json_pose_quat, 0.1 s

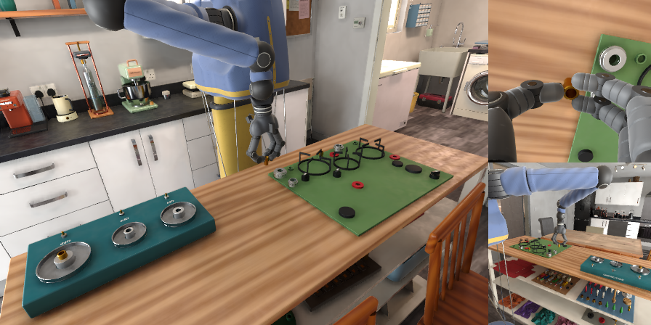R 571 -312 126, -1 4 -100, -8 100 4, 8, tips 0 -18 158, 15 11 160, -15 14 161. Base. Camera 1282 -838 584, -76 46 -47, 55 83 -7
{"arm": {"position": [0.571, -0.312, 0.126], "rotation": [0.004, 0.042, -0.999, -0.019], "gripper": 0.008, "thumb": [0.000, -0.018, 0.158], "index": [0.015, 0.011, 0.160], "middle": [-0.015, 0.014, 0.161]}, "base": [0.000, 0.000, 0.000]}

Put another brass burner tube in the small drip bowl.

{"arm": {"position": [0.572, -0.369, 0.125], "rotation": [0.004, 0.039, -0.999, -0.020], "gripper": 0.000, "thumb": [0.000, -0.013, 0.157], "index": [0.015, 0.007, 0.158], "middle": [-0.015, 0.006, 0.156]}}
